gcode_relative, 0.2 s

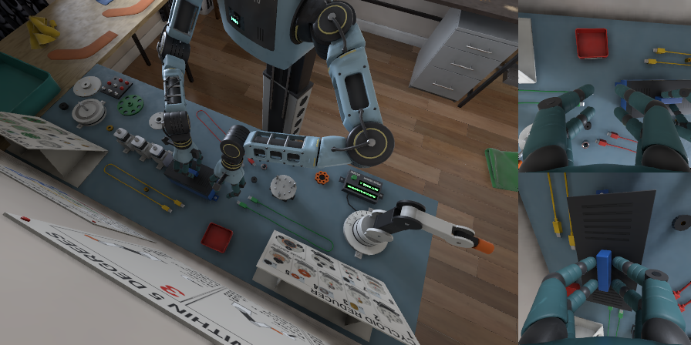R 482 33 893, 23 15 -96, -92 -29 -27, 21, tips 19 -19 131, 19 18 131, -19 18 131, -19 -18 131. L 451 209 967, 32 -2 -95, 29 -95 12, 27, tips 19 21 131, 19 -22 131, -19 -22 131, -19 22 131. Base. Camera 560 469 1684, -29 -28 -92, -69 72 0

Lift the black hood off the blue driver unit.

T1 G91 G1 X0.0 Y0.0 Z0.0 A0.0 B0.0 C0.0 S14.0
T1 M100 (thumb) 0.0 2.4 0.0
T1 M100 (index) 0.0 -2.0 -0.1
T1 M100 (middle) 0.0 -2.7 0.0
T1 M100 (ring) 0.0 2.5 0.1
